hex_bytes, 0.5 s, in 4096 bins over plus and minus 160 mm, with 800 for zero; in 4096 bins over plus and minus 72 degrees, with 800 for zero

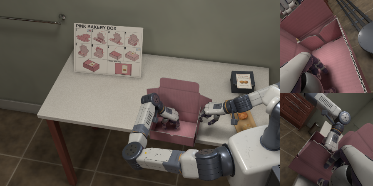R 251 1421 1163, -26 96 10, -93 -28 26, 14, tips 15 26 125, 16 67 126, 6 44 75, -10 40 66, -22 39 60. L 84 1522 1212, -2 100 1, -100 -2 0, 23, tips 15 -21 124, 15 -74 125, 6 -43 74, -10 -40 66, -21 -39 59. Camera 1540, -4 72 69, 100 5 0

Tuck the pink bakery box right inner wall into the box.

8119D897B91675C7E6DA4800800800800800800800800800800800800800800800801801800800800800B9D80080080080C81280D800800800800800800800800800
